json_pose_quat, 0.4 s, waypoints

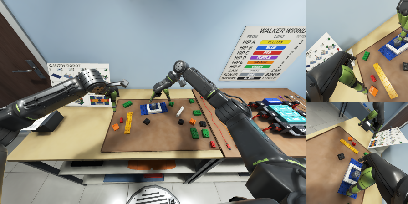R 561 -104 126, -2 -1 -100, 3 100 -1, 72, tips 15 -13 123, 15 105 124, 6 44 74, -10 41 66, -21 40 59. L 534 142 166, 0 0 -100, -100 3 0, 71, tips 15 13 123, 15 -103 125, 6 -44 74, -10 -40 66, -21 -39 59. Base. Camera 104 -8 547, 72 -9 -68, -12 -99 0
{"right": {"position": [0.561, -0.104, 0.126], "rotation": [0.011, -0.017, -1.000, 0.003], "gripper": 0.072, "thumb": [0.015, -0.013, 0.123], "index": [0.015, 0.105, 0.124], "middle": [0.006, 0.044, 0.074], "ring": [-0.010, 0.041, 0.066], "little": [-0.021, 0.040, 0.059]}, "left": {"position": [0.534, 0.142, 0.166], "rotation": [0.001, -0.697, 0.717, -0.002], "gripper": 0.071, "thumb": [0.015, 0.013, 0.123], "index": [0.015, -0.103, 0.125], "middle": [0.006, -0.044, 0.074], "ring": [-0.010, -0.040, 0.066], "little": [-0.021, -0.039, 0.059]}, "base": [0.000, 0.000, 0.000]}

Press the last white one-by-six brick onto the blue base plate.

{"right": {"position": [0.562, -0.105, 0.125], "rotation": [0.011, -0.017, -1.000, 0.002], "middle": [0.006, 0.044, 0.075]}, "left": {"position": [0.535, 0.141, 0.165], "rotation": [0.001, -0.697, 0.717, -0.001], "gripper": 0.070, "index": [0.015, -0.105, 0.124], "little": [-0.022, -0.039, 0.059]}, "base": [0.018, -0.001, -0.193]}
